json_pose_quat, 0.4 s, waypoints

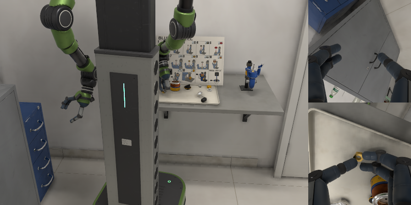R 291 -64 782, -6 -4 -100, 82 56 -7, 5, tips 0 -12 128, 12 13 131, -12 7 130. L -82 341 784, -23 66 -72, -54 -70 -47, 72, tips 0 45 145, 12 -44 146, -12 -44 146. Base. Camera -1352 -449 1567, 86 23 -45, 26 -97 0
{"right": {"position": [0.291, -0.064, 0.782], "rotation": [0.016, -0.467, -0.884, 0.029], "gripper": 0.005, "thumb": [0.000, -0.012, 0.128], "index": [0.012, 0.013, 0.131], "middle": [-0.012, 0.007, 0.130]}, "left": {"position": [-0.082, 0.341, 0.784], "rotation": [0.316, -0.897, 0.228, 0.207], "gripper": 0.072, "thumb": [0.000, 0.045, 0.145], "index": [0.012, -0.044, 0.146], "middle": [-0.012, -0.044, 0.146]}, "base": [0.000, 0.000, 0.000]}

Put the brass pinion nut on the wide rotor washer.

{"right": {"position": [0.322, -0.175, 0.852], "rotation": [-0.056, -0.477, -0.876, -0.045], "gripper": 0.002, "thumb": [0.000, -0.011, 0.128], "index": [0.012, 0.010, 0.130]}, "left": {"gripper": 0.073, "thumb": [0.000, 0.046, 0.145], "index": [0.012, -0.045, 0.146]}}
